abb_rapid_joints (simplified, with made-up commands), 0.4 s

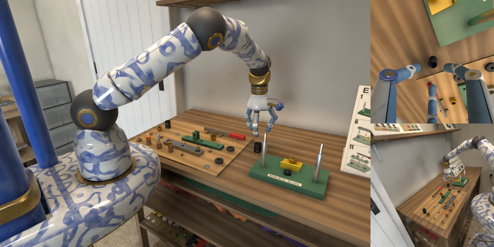R joints 38 54 44 78 138 -61 52, 616 -132 101, 5 -3 -100, -76 64 -6, 54, tips 0 -35 147, 30 18 147, -30 18 147. Torso joints 535. Base. Camera -104 -559 464, 59 72 -38, 76 -65 -6
MoveAbsJ [38.5,54.2,44.0,77.8,138.4,-60.8,52.1], v10, fine, tool0;
g_MoveTo 54.1;
Set_thumb [0.0,-35.2,146.7];
Set_index [30.1,17.8,147.0];
Set_middle [-30.1,17.8,146.6];
Set_torso [535.4];
Set_base [0.0,0.0,0.0];

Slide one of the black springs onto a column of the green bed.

MoveAbsJ [38.4,56.5,44.9,73.5,140.4,-65.3,49.3], v50, fine, tool0;
g_MoveTo 54.2;
Set_thumb [0.0,-35.3,146.7];
Set_middle [-30.1,17.8,146.7];
